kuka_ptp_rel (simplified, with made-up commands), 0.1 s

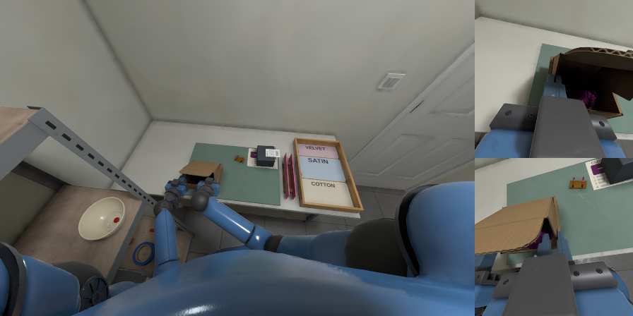R joints -52 8 94 -41 -80 67, 483 72 158, 70 -14 -70, -24 -97 -4, 16. L joints 14 -11 95 59 -33 -66, 550 226 131, 90 -26 -36, -27 -96 1, 2. Torso joints 740. Base. Head -7 55. Camera 102 -8 896, 57 -7 -82, -12 -99 0

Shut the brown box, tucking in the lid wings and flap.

R: PTP_REL {A1 2.76, A2 -1.99, A3 5.86, A4 5.75, A5 -1.26, A6 -7.38}
L: PTP_REL {A1 0.05, A2 0.02, A3 -0.04, A4 0.06, A5 -0.03, A6 -0.06}
L: GRIP(3.1)
